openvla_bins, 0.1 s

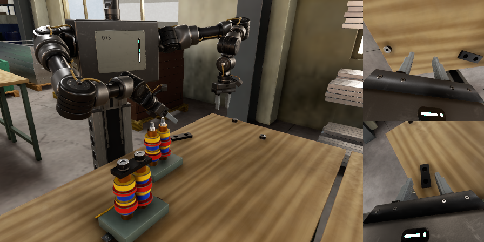R -46 -12 1120, 62 49 61, 51 34 -79, 56. L 199 -72 1233, -3 93 37, -88 16 -45, 47. Base. Camera 518, 2 -93 -37

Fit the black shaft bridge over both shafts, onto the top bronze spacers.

137 137 139 129 132 129 130 134 129 136 129 102 118 108 128 128 128
